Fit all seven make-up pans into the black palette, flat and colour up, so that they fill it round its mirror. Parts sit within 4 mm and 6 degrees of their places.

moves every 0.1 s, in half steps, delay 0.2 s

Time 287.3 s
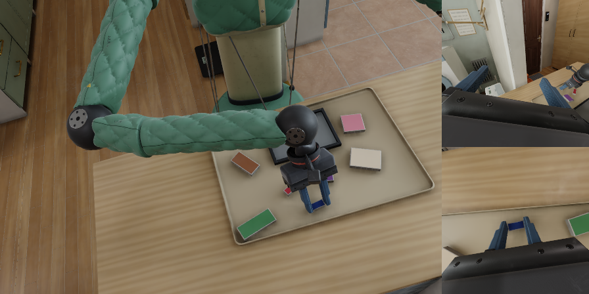C557 R526707335519586453407500463034e392670384 L618620392481507402409536520110e659718512

R491464595500506500500e498492499
R491472603500506500500e503494499
R491480607500506500500
R491486607500506500500
R491490607502506501500
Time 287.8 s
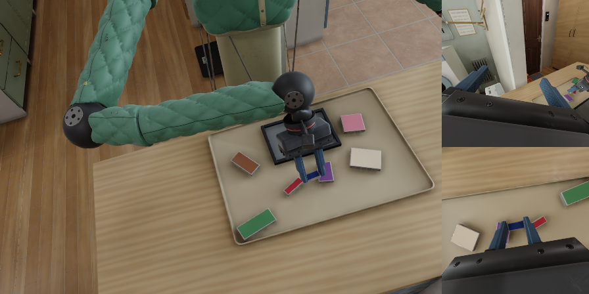C557 R525699353516586452405500467034e391668383 L618620392481507402409536520110e659718512

R491494607502506501500
R491498607502506501500
R492500605500506500500e525508496
R492504593500506500500e521478488
R494506576500506500500e519448481
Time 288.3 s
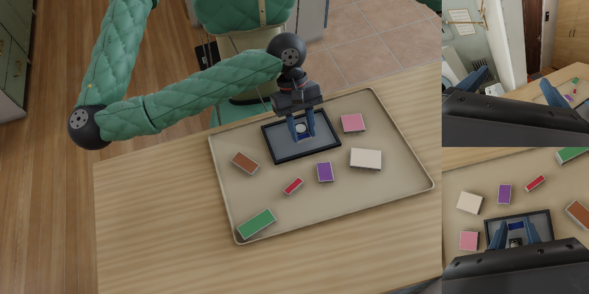C557 R523697379514586452404500472034e393671384 L618620392481507402409536520110e659718512

R496510554e519444483
R497510531502502501500e510464489
R497512514e501490496
R496512505e504502501
Re499508502
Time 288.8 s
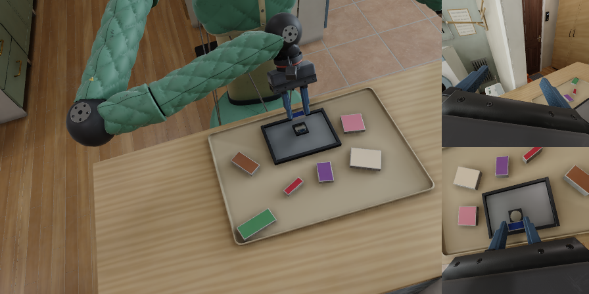C557 R521700396512586451403500476034e397662380 L618620392481507402409536520110e659718512

hold
hold
hold
R497500501
R496504501500502500500
R496510501
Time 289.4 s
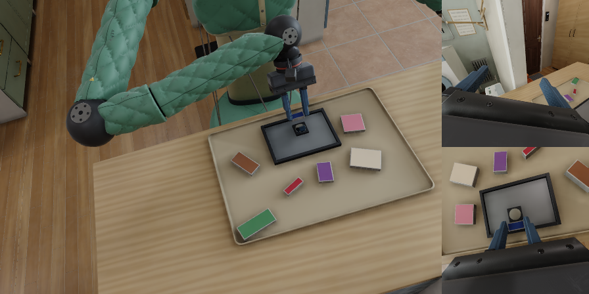C557 R521702396512586451403500477034e397662380 L618620392481507402409536520110e659718512

R497514501
R499514502
R499510502
R499506502
R497504501
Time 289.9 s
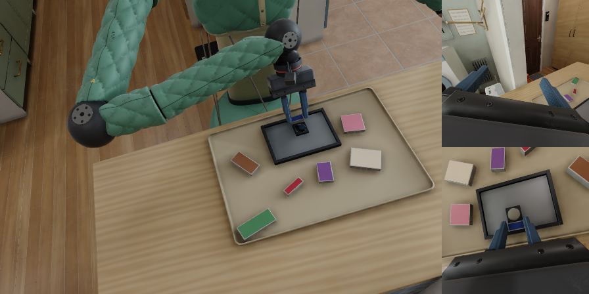C557 R521704396511587451403500477034e397664381 L618620392481507402409536520110e659718512

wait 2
R497498503500500500510
R497498503500500500506
hold
R499498502
hold
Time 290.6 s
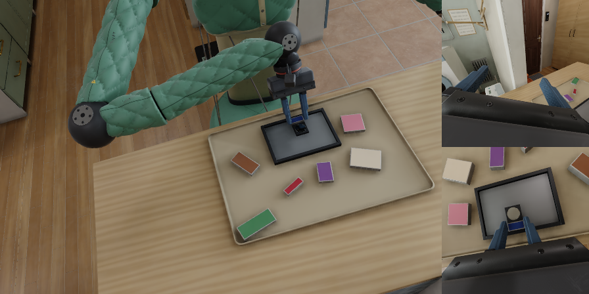C557 R521706396512586451403500477034e396665381 L618620392481507402409536520110e659718512

hold
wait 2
R497496501
R497486501
R498476499
R502466490500502500500
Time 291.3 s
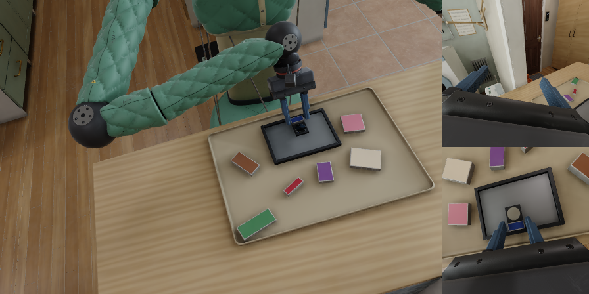C557 R521706396511587451403500477040e397665381 L618620392481507402409536520110e659718512

R506464477500506500500
R515466448500510500500e512476491
R520470422500512500503e513474492
R522476408500512500500e515480493
R526484405500512500506e522488493
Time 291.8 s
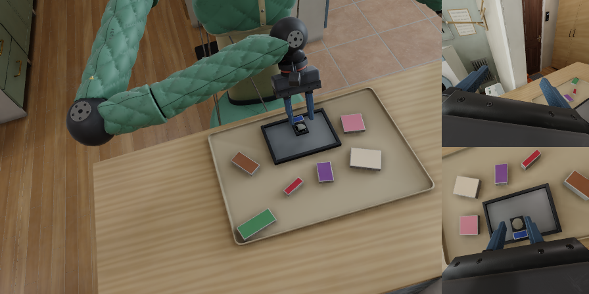C557 R523698388509587451402500482040e398661380 L618620392481507402409536520110e659718512

R525494407500512500500e528494493
R524498409498512499503
R520506420498512499500
R517510434500512500500
R510514459501510498500
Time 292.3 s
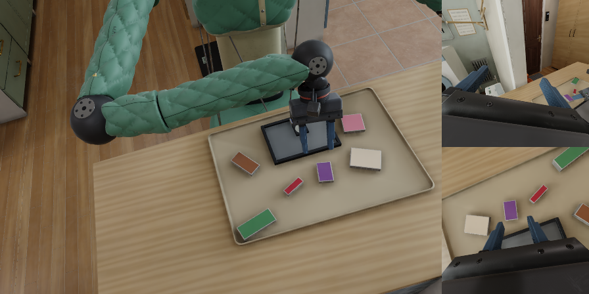C557 R530697364503587451400500493049e403657378 L618620392481507402409536520110e659718512

R506512479499506497500
R498508493498504499500
R498500499
hold
hold
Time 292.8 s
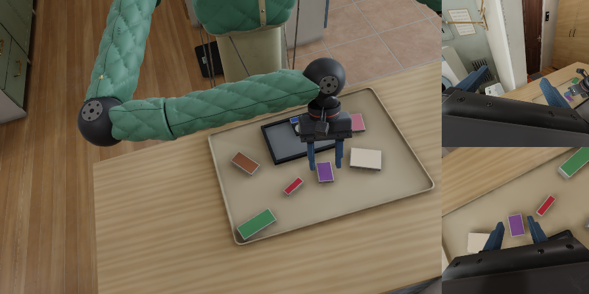C557 R532700356500587451400500500049e407659378 L618620392481507402409536520110e659718512

R501516503
R502534501
R502538501
R500526500
R499512502
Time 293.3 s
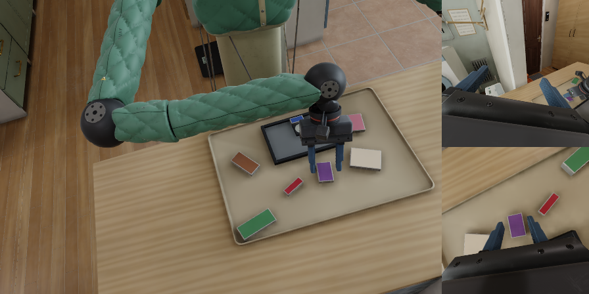C557 R533704356500587450400500500049e407661378 L618620392481507402409536520110e659718512

hold
hold
R497496501501498498482
hold
R497498501500500500500
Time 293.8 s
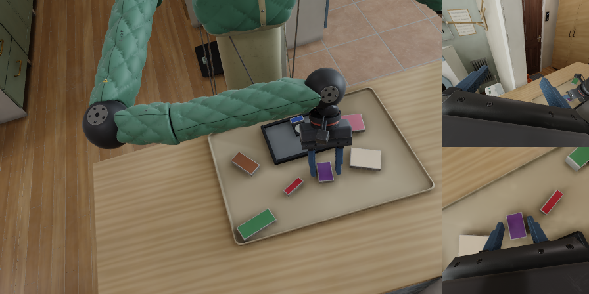C557 R533708356500587450400500499049e407663378 L618620392481507402409536520110e659718512

hold
hold
hold
R496486505500496500495
R493474514500494500500
R479460535500490500500
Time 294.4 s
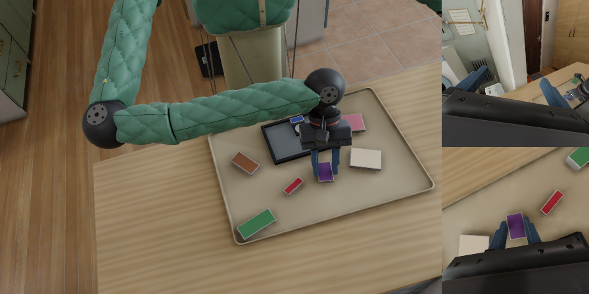C557 R533708356501587451400500499034e407663379 L618620392481507402409536520110e659718512

R464456559500488500500e463480504
R453460579500486500500e453480506
R447472587500486500500e452490510
R447486587500488500500e451502512
R448494585500488500500e455504513
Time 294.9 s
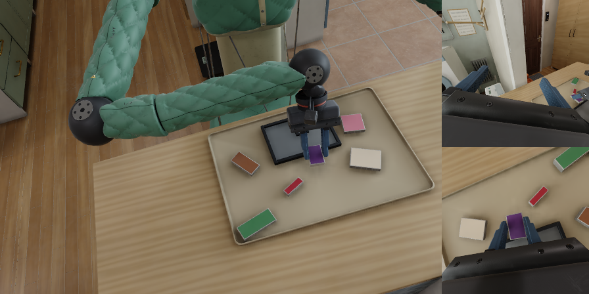C557 R527699366505587451401500490034e399658379 L618620392481507402409536520110e659718512

R453502579502488501500
R461508567502488501500
R474512544502490501500
R484514526500492500500
R492512510
